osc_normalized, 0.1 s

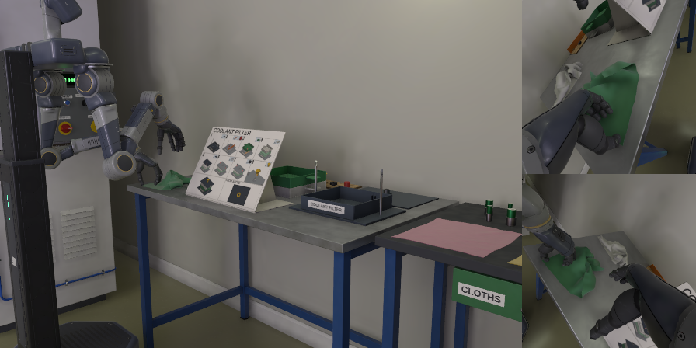R 393 -165 1033, 0 0 -100, 91 42 0, 96, tips 15 -12 123, 21 106 124, 4 106 125, -13 107 122, -28 104 102. L 405 16 875, 0 0 -100, -79 62 0, 41, tips 15 -19 124, 21 -75 125, 4 -75 125, -12 -76 122, -27 -77 109. Base. Camera -670 -1839 1270, 68 72 -17, 72 -69 -1

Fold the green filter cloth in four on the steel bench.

[0.000, 0.000, 0.000, 0.000, 0.000, 0.000, -1.00, 0.000, 0.000, 0.000, 0.000, 0.000, 0.000, 0.000, 0.000, 0.000, 0.000, 0.000, 0.000, 0.000, 0.000, 0.000, -0.001, 0.000, -0.006, 0.000, 0.000, 0.000, 0.13, 0.000, 0.000, 0.000, 0.000, 0.000, 0.000, 0.000, 0.000, 0.000, 0.000, 0.000, 0.000, 0.000, 0.000, 0.000, 0.000, 0.000, 0.000]
